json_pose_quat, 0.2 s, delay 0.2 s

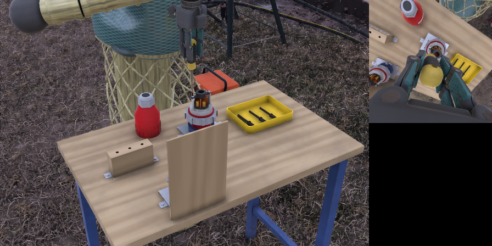R 609 -201 316, -3 1 -100, -13 99 1, 31. Base. Camera 1724 -943 913, -71 45 -54, 55 84 -2
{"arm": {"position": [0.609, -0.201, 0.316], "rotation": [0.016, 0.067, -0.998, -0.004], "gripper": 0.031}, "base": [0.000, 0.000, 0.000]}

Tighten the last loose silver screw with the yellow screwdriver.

{"arm": {"position": [0.611, -0.199, 0.313], "rotation": [0.016, -0.345, -0.938, -0.010], "gripper": 0.022}}
